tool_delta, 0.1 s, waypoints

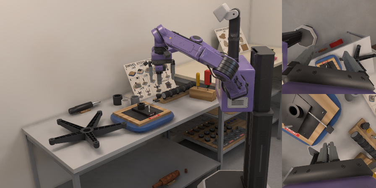R 85 679 2085, 1 100 1, -1 -1 100, 9. L 74 466 1499, 0 100 0, -100 0 -7, 94. Base. Camera 1600, -2 34 94, 100 6 0

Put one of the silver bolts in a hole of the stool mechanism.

R548423508501501492491 L500501499 B500500500
